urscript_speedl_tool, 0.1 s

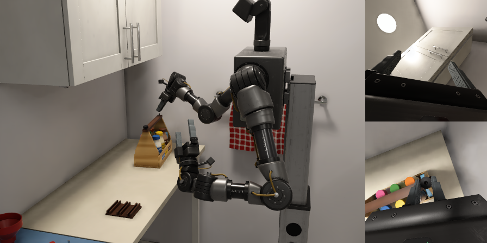R -138 569 2238, -50 84 21, 39 0 92, 24. L 1 445 1439, -9 -77 64, -39 62 68, 110. Base. Camera 824, 0 28 96, 100 1 0

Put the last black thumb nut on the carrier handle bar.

speedl(in_tool([-0.016, 0.000, 0.035, 0.00, 0.00, 0.00]), a=5) # right
rq_move(255) # right
speedl(in_tool([0.000, 0.000, 0.000, 0.00, 0.00, 0.00]), a=5) # left
rq_move(0) # left
set_base([0.000, 0.000, 0.00])
